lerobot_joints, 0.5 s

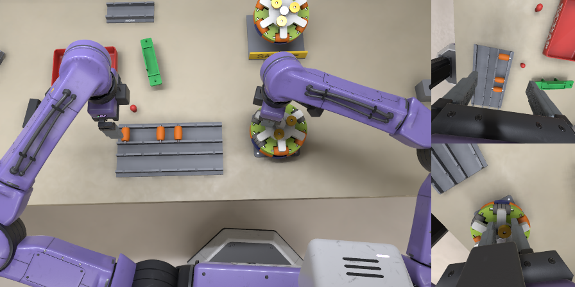R joints 105 15 87 88 -39 -111 30, 478 16 95, 0 0 -100, 98 -21 0, 32. L joints 145 72 55 107 -24 -129 -7, 438 365 175, 0 0 -100, 100 7 0, 94. Torso joints 580. Base. Camera 142 132 963, 29 1 -96, 5 -100 0
{"right_j1.pos": 105.3, "right_j2.pos": 15.1, "right_j3.pos": 86.5, "right_j4.pos": 87.6, "right_j5.pos": -39.2, "right_j6.pos": -111.3, "right_j7.pos": 30.5, "right_grip.pos": 34, "left_j1.pos": 145.0, "left_j2.pos": 71.8, "left_j3.pos": 55.1, "left_j4.pos": 106.8, "left_j5.pos": -23.5, "left_j6.pos": -129.1, "left_j7.pos": -7.2, "left_grip.pos": 100, "t1.pos": 579.7, "forward.pos": 0.0, "left.pos": 0.0, "turn_left.pos": 0.0}

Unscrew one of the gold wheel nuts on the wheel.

{"right_j1.pos": 117.1, "right_j2.pos": 13.5, "right_j3.pos": 72.1, "right_j4.pos": 86.4, "right_j5.pos": -32.5, "right_j6.pos": -98.5, "right_j7.pos": 87.8, "right_grip.pos": 34, "left_j1.pos": 145.0, "left_j2.pos": 71.9, "left_j3.pos": 55.1, "left_j4.pos": 106.9, "left_j5.pos": -23.6, "left_j6.pos": -129.0, "left_j7.pos": -7.2, "left_grip.pos": 100, "t1.pos": 580.4, "forward.pos": 0.1, "left.pos": 0.0, "turn_left.pos": 0.0}
